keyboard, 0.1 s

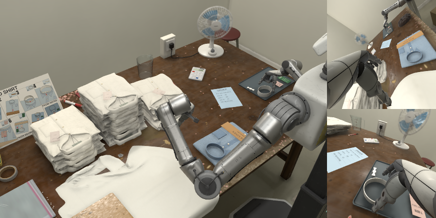R 700 1313 1758, -27 94 -21, -59 1 81, 67, tips 9 -6 134, 16 107 136, 7 47 80, -11 44 72. L 96 1031 1109, -19 97 14, -48 3 -88, 104, tips 9 10 133, 25 -112 135, 6 -113 135, -11 -113 131. Base. Camera 1373, 0 65 76, 100 0 0

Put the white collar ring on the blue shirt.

R> f6 x1
